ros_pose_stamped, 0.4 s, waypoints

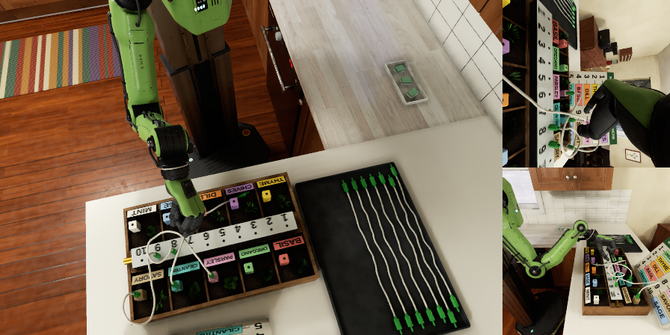R 579 -327 1142, 24 -63 -74, 93 36 0, 16, tips 15 26 124, 15 68 126, 6 44 75, -10 40 66. Base. Camera 862 -262 1934, -39 19 -90, 49 87 -2
pose: {position: {x: 0.5788, y: -0.3269, z: 1.1421}, orientation: {x: 0.527, y: 0.770, z: -0.202, w: 0.297}}
gripper: {position: 0.0155}
thumb: {thumb_x: 0.0147, thumb_y: 0.0255, thumb_z: 0.1242}
index: {index_x: 0.0154, index_y: 0.0683, index_z: 0.1257}
middle: {middle_x: 0.0065, middle_y: 0.0438, middle_z: 0.0748}
ring: {ring_x: -0.0100, ring_y: 0.0401, ring_z: 0.0658}
base: {forward: 0.0000, left: 0.0000, turn_left: 0.000}

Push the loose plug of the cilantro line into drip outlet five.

pose: {position: {x: 0.6336, y: -0.3667, z: 1.1311}, orientation: {x: 0.535, y: 0.759, z: -0.213, w: 0.304}}
gripper: {position: 0.0158}
thumb: {thumb_x: 0.0151, thumb_y: 0.0257, thumb_z: 0.1242}
index: {index_x: 0.0152, index_y: 0.0684, index_z: 0.1256}
middle: {middle_x: 0.0064, middle_y: 0.0443, middle_z: 0.0754}
ring: {ring_x: -0.0100, ring_y: 0.0401, ring_z: 0.0652}
